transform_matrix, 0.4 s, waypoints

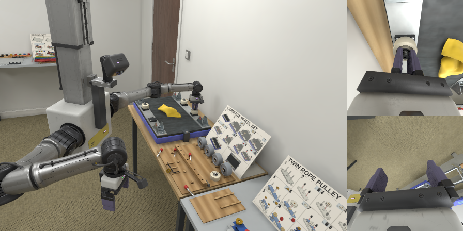R 406 -448 315, 0 0 -100, 0 -100 0, 94. L 502 720 127, 0 0 -100, -91 -40 0, 14. Base. Camera 689 -986 932, -18 87 -46, 97 23 7
right matrix: 1.000 0.001 0.000 0.406 0.001 -1.000 -0.001 -0.448 0.000 0.001 -1.000 0.315; gripper: 0.094
left matrix: 0.405 -0.914 -0.001 0.502 -0.914 -0.405 0.001 0.720 -0.002 0.000 -1.000 0.127; gripper: 0.014
base: 0.000 0.000 0.000

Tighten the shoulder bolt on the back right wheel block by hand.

left matrix: -0.527 -0.850 0.002 0.503 -0.850 0.527 0.001 0.720 -0.002 -0.001 -1.000 0.126; gripper: 0.000
